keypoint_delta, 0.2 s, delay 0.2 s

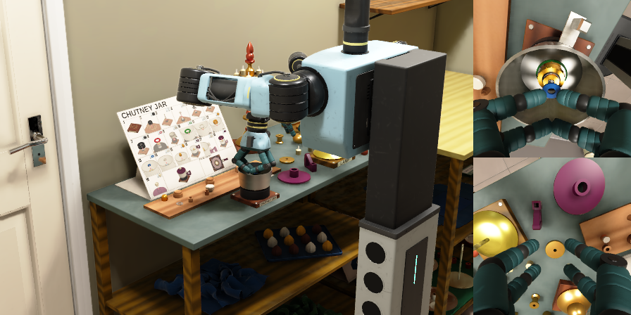R 191 757 2196, 0 100 0, -91 0 -41, 30, tips 18 -23 131, 19 23 131, -19 23 131, -19 -23 132. L 40 805 1922, -10 98 -17, 90 1 -44, 9, tips 19 12 109, 19 -13 110, -19 -7 108, -19 6 108. Base. Camera 887, 0 36 93, 100 1 0

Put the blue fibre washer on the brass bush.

R500500500504500502496500498t500500500i500500500m500500500r500500500 L499509500492500504508500496t500496498i500506496m500502498r500498498
